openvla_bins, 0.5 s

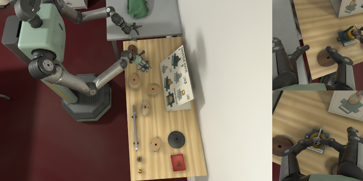R 57 -244 1656, 55 4 84, 45 83 -33, 15, tips 0 -19 129, 23 85 142, 0 14 131, -23 92 138. L 4 -449 1686, 67 43 61, -27 90 -35, 46, tips 0 33 145, 23 -100 132, 0 -31 147, -23 -100 132. Base. Camera 1548, -4 -35 -94

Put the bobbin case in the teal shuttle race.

129 132 137 128 128 128 0 128 128 128 128 128 128 128 128 128 128 128 128 128 128 128 128 128 128 93 128 128 128 128 128 128 128 128 128 128 128 128 128 128 128
